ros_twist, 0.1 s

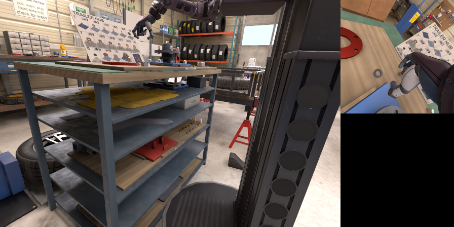R 487 -217 991, 0 0 -100, 97 23 0, 25, tips 13 13 92, 13 65 92, 5 37 62, -8 34 55, -18 33 50. Base. Camera 86 562 891, 28 -91 -30, -95 -31 5

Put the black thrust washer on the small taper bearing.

twist: {linear: {x: 0.060, y: 0.068, z: -0.195}, angular: {x: -0.03, y: -0.01, z: -0.40}}
gripper: {position: 0.031}
thumb: {thumb_x: 0.000, thumb_y: 0.000, thumb_z: 0.000}
index: {index_x: 0.000, index_y: 0.000, index_z: 0.000}
middle: {middle_x: 0.000, middle_y: 0.000, middle_z: 0.000}
ring: {ring_x: 0.000, ring_y: 0.000, ring_z: 0.000}
little: {little_x: 0.000, little_y: 0.000, little_z: 0.000}
cmd_vel: {linear: {x: 0.000, y: 0.000}, angular: {z: 0.00}}
